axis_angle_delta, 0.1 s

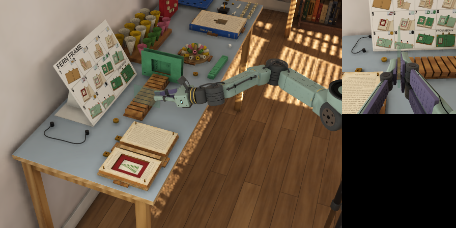R 910 95 137, 95 1 -32, 0 -100 -3, 4. Base. Camera 330 1406 1220, 29 -72 -63, -92 -38 1

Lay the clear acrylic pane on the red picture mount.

position: -0.6 2.6 0.1; rotation: 0.88 0.28 -0.37 9.9; gripper: 0.0
base: 0.0 0.0 0.0
